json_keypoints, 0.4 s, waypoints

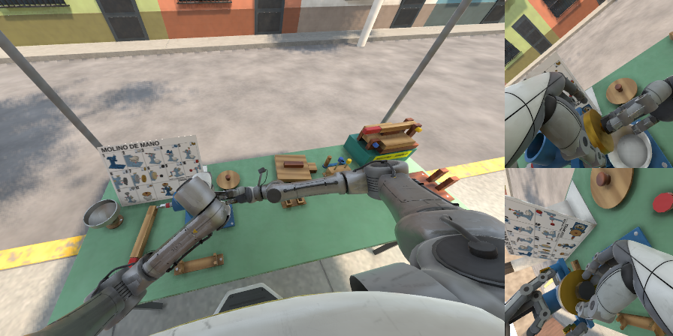R 511 43 168, -15 96 22, 51 27 -82, 39, tips 14 23 134, 26 78 135, 6 78 135, -11 44 71. L 509 71 205, 10 0 -99, -99 -6 -10, 62, tips 10 2 134, 16 -105 135, 7 -47 80, -10 -43 71. Base. Head -12 49. Camera 131 -16 758, 64 -13 -75, -20 -98 0
{"right": {"points": [529.1, -72.7, 141.8, 496.0, 35.1, 192.2, 525.8, 50.8, 144.1], "thumb": [14.0, 23.1, 134.3], "index": [25.9, 78.1, 135.2], "middle": [6.3, 77.9, 135.0], "ring": [-10.7, 43.8, 70.9]}, "left": {"points": [497.2, 70.5, 324.7, 468.7, 68.5, 201.2, 550.0, 73.5, 209.4], "thumb": [9.9, 2.2, 134.0], "index": [16.3, -104.9, 135.4], "middle": [7.1, -46.8, 79.7], "ring": [-10.5, -43.4, 71.0]}, "base": [0.0, 0.0, 0.000], "head": [-0.201, 0.852]}

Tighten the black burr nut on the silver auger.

{"right": {"points": [543.9, -73.1, 166.6, 484.0, 34.9, 171.7, 540.8, 50.5, 166.8], "thumb": [13.8, 22.7, 134.3], "index": [25.9, 78.2, 135.1], "middle": [6.3, 77.6, 134.9], "ring": [-10.7, 43.8, 70.6]}, "left": {"points": [497.2, 71.2, 320.8, 468.7, 68.9, 197.3, 549.9, 73.7, 205.5], "thumb": [9.6, 2.1, 134.0], "index": [16.3, -104.5, 135.4], "middle": [7.1, -46.6, 79.6], "ring": [-10.5, -43.5, 70.7]}, "head": [-0.200, 0.853]}
